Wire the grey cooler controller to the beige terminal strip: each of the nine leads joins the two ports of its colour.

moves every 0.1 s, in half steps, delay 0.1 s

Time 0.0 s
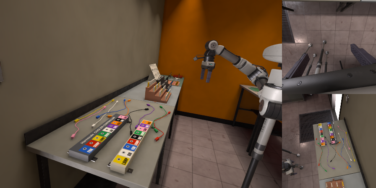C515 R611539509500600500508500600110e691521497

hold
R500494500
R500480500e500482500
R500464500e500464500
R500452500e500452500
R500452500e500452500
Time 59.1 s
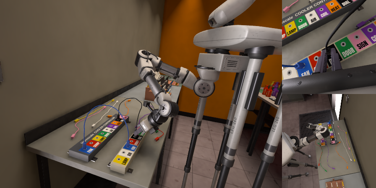C515 R499598419446576537557500582012e502509471

hold
hold
hold
R500494500
R500480500
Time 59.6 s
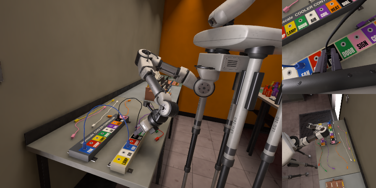C515 R499598419447576537557500582012e502508471

R499478501
R500488500
hold
hold
hold
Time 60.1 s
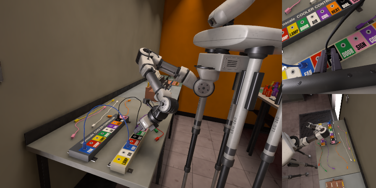C515 R499595419447577536557500582012e503506473

hold
hold
R503508500
R504514499
R503514500
R500512500
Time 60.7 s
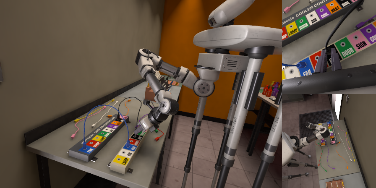C515 R500597419447577536557500582012e503507472

R499508501
R499506501
R494504503
R493504504
R491504505
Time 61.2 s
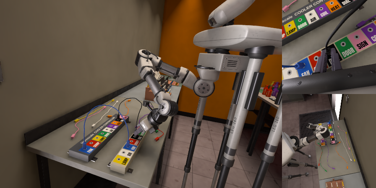C515 R499598419447577536557500582012e502509472

R494506506
R499512501
R504516499
R506522497
R504530496497500494500e494514497
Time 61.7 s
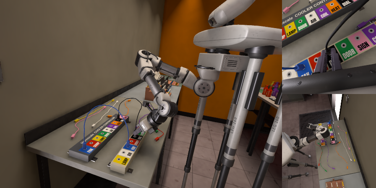C515 R498598420446575537557501582012e502509472

R504536496496500490500e496516501
R503542497
R504544499
hold
R504534496
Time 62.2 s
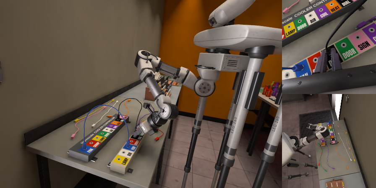C515 R498600420445574538558500582012e501510469

hold
hold
hold
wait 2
R504516496
R504504496496498493500
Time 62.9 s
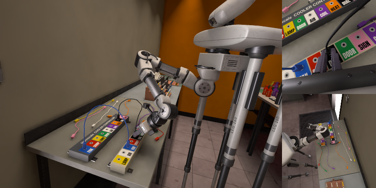C515 R498600420445575538558501582012e501511470

R504498496
R504494496
R504494496499500499500
hold
hold
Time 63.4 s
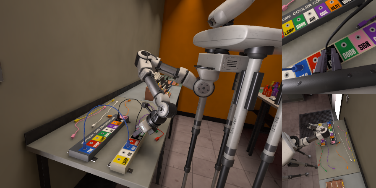C515 R498600420447577537557500582012e502510472

hold
R506504494
R506512494500500500510
R504508496
R504502496497498497520e503494500
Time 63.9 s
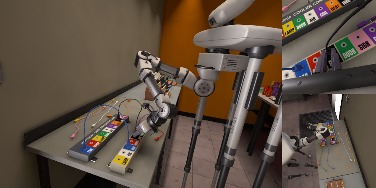C515 R498600420446575538558500582012e501511471

hold
hold
hold
R503496500
R513476490
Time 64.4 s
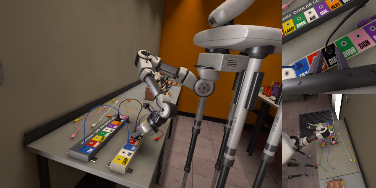C515 R499600419447577536557500582032e502510471

R527452479
R540428472499502499500e512462480
R542414471494502500500e519452488
R532400475484506501500e525454523
R517390486473510501500e524486566
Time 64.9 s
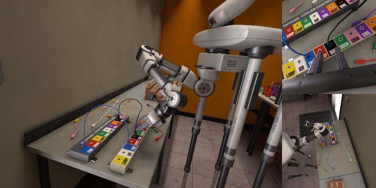C515 R507585414447578535558503582032e504503469

R499384499467512501500e529500597
R484386507465512501500e538500605
R469392516463514499500e549502606
R456398526465514498500e559500610
R437414538463514496500e563518612
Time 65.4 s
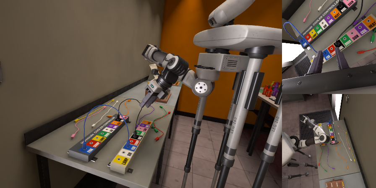C515 R504557414450585516566525571032e512500490

R423430547465514495500e556538601
R413450556465516495500e546560591
R407464559466516494500e538566574
R404476562466514494500e536568563
R403484563466514491500
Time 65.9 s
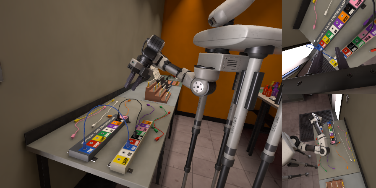C515 R484542426456590495576540552032e525510514

R403490563466514491500
R403496563466516488500
R403502563468516487500
R404508562468514487500e503546509
R406516560468514487500
